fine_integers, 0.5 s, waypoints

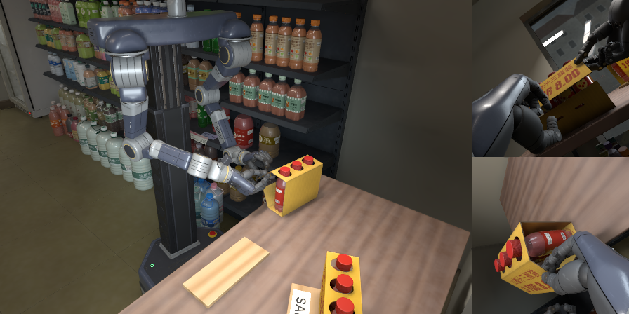R 397 91 124, 0 100 0, 69 0 -73, 0, tips 14 40 124, 22 51 125, 9 51 125, -10 43 55, -22 42 51. L 315 185 55, 91 1 -40, -40 0 -91, 4, tips 17 -33 106, 18 -60 108, 6 -43 74, -10 -40 66, -21 -39 59. Base. Camera 1093 -604 735, -68 55 -48, 63 78 1
39675,9121,12373,-14854,-5952,-5892,0,1443,4005,12401,2241,5101,12541,855,5110,12476,-1014,4339,5546,-2201,4209,5073,31490,18517,5479,-15150,15024,-9801,420,1741,-3260,10631,1802,-6017,10804,640,-4343,7397,-1020,-4039,6590,-2129,-3934,5917,0,0,0

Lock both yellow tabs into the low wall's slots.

40532,9167,11373,-13511,-9419,-9376,0,1801,7001,10902,2041,3765,11862,459,3703,11640,-1045,4284,5560,-2141,4142,5088,34168,18512,5957,-15150,15024,-9804,0,1741,-3592,10632,1889,-5574,10751,636,-4346,7336,-1023,-4038,6602,-2094,-3939,5922,-23,-1,0
